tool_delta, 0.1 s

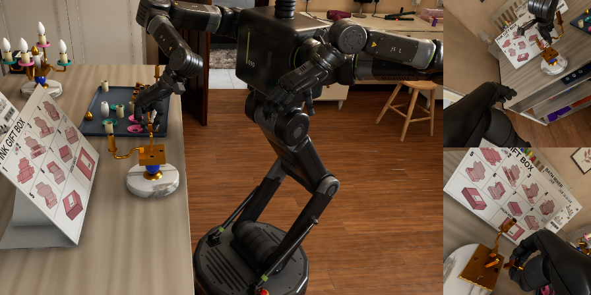R -180 608 1094, -1 100 7, -100 0 -8, 6, tips 14 35 124, 23 57 125, 5 55 125, -10 43 56, -22 41 51. L 193 468 940, -1 100 0, 97 1 23, 96, tips 15 12 123, 21 -106 124, 4 -106 125, -13 -107 122, -28 -104 102. Base. Camera 1652, 3 52 85, 100 -5 0

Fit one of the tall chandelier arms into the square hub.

R500499506501500501494t503522491i498486494m500491496r500499501l500500500 L500500500 B500500500
